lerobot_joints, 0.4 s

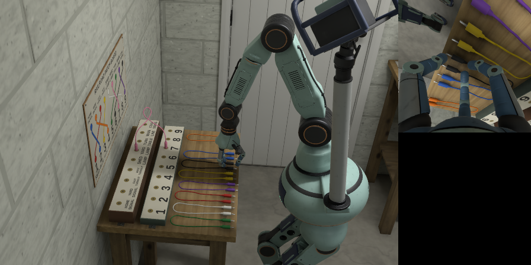R joints 9 14 141 5 17 -13, 287 -48 36, 2 0 -100, 100 -1 2, 34, tips 0 -45 147, 13 8 147, -13 8 146. Torso joints 275. Base. Camera 269 1469 1239, 7 -82 -57, -100 -9 2
{"j1.pos": 9.1, "j2.pos": 13.6, "j3.pos": 140.8, "j4.pos": 5.3, "j5.pos": 17.0, "j6.pos": -13.4, "grip.pos": 24, "thumb_x.pos": 0.0, "thumb_y.pos": -45.0, "thumb_z.pos": 146.8, "index_x.pos": 12.8, "index_y.pos": 8.0, "index_z.pos": 147.0, "middle_x.pos": -13.0, "middle_y.pos": 7.6, "middle_z.pos": 146.5, "t1.pos": 275.0, "forward.pos": 0.0, "left.pos": 0.0, "turn_left.pos": 0.0}

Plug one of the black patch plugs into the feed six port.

{"j1.pos": 9.0, "j2.pos": 16.8, "j3.pos": 141.1, "j4.pos": 6.5, "j5.pos": 13.6, "j6.pos": -14.6, "grip.pos": 24, "thumb_x.pos": 0.0, "thumb_y.pos": -45.4, "thumb_z.pos": 147.0, "index_x.pos": 13.0, "index_y.pos": 8.5, "index_z.pos": 147.2, "middle_x.pos": -13.0, "middle_y.pos": 7.7, "middle_z.pos": 146.9, "t1.pos": 275.0, "forward.pos": 0.1, "left.pos": 0.0, "turn_left.pos": 0.0}
